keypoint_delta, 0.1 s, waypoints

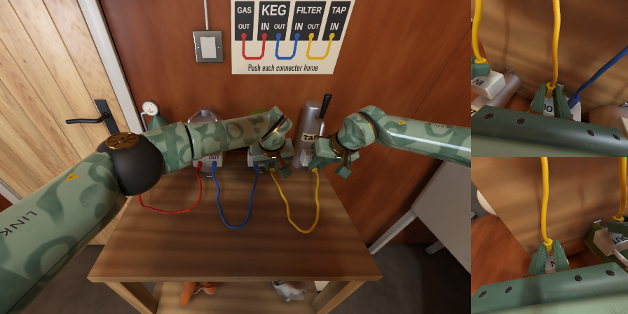R 260 386 449, -16 90 40, -99 -17 0, 16. L 117 389 450, 17 90 39, -98 18 0, 16. Base. Head 0 38. Camera 471, 0 61 79, 100 0 0

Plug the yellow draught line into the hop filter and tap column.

R501501508482495505514500505 L500500511516496501484502501 B500500500 E499500
